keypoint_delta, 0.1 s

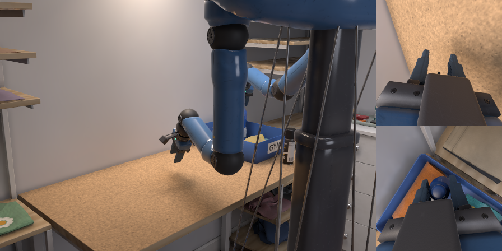R 288 405 2015, 1 82 57, 100 0 -2, 39. L -45 531 1515, -23 83 51, 33 56 -76, 39. Base. Camera 615, 0 26 97, 100 -1 0

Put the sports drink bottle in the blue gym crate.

R497499502509499500491499501 L500500499 B500500500
